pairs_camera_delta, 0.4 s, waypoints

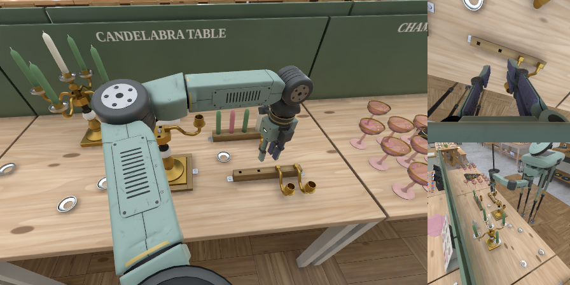R 175 37 627, -3 69 73, 92 -28 29, 34. Base. Camera 1353, 0 -71 -70

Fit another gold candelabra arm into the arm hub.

position x=+67 y=+61 z=+45 rotation rx=+0.4 ry=+13.3 rz=+12.4 | base forward=+0 left=+0 turn_left=+0.0
